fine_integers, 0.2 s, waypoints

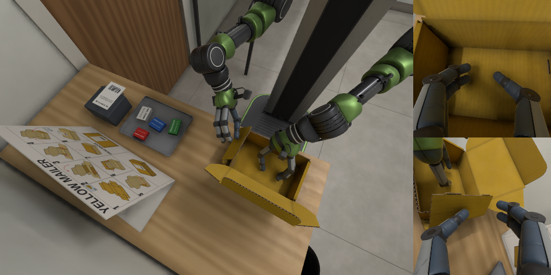R 531 -145 126, 70 54 -47, 67 -25 70, 49, tips 0 -32 145, 12 33 147, -12 34 146. L 540 18 23, 58 8 -81, -2 -99 -11, 40, tips 0 29 146, 12 -28 147, -12 -28 147. Base. Camera 772 -70 670, -34 -24 -91, -49 87 -5
53113,-14484,12642,18162,18354,15385,4876,0,-3234,14534,1152,3333,14660,-1151,3369,14633,53980,1828,2294,-28982,764,-9255,3966,0,2873,14576,1151,-2792,14665,-1152,-2813,14655,0,0,0

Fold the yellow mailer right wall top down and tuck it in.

53172,-14481,11348,26103,12058,16832,5056,0,-3318,14542,1152,3306,14657,-1151,3340,14631,53749,1848,669,-28803,913,-8823,6166,0,5035,14829,1151,-2825,14672,-1151,-2778,14698,-26,-23,-2
